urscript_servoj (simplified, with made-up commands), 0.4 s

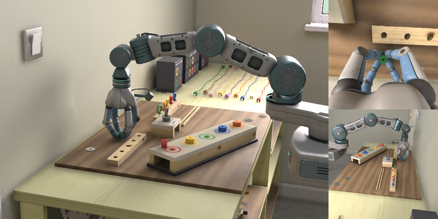R joints 20 -31 60 50 0 70 -37, 732 44 36, 0 0 -100, 67 74 0, 21, tips 0 -19 157, 19 0 157, 0 20 157, -21 0 157. Torso joints 568. Base. Camera 112 1625 614, 27 -92 -28, -96 -29 3
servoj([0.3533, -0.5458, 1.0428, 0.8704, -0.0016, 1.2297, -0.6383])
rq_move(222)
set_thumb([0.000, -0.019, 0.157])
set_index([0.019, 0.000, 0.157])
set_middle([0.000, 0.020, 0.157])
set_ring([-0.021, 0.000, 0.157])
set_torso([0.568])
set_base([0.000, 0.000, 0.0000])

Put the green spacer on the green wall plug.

servoj([0.5025, -0.7689, 0.8012, 1.1884, -0.0008, 1.1537, -0.5649])
rq_move(245)
set_thumb([0.000, -0.011, 0.153])
set_index([0.006, 0.000, 0.151])
set_middle([0.000, 0.007, 0.151])
set_ring([-0.007, 0.000, 0.150])
